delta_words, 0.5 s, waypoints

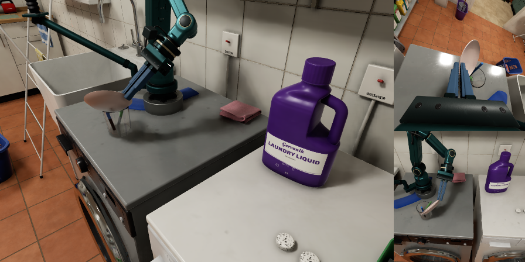R -182 279 612, -67 67 -31, -62 -29 72, 3. Camera 448, 0 54 84, 100 1 0

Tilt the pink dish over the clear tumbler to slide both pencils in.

R up 1 away 1 tipaway 0 close 3
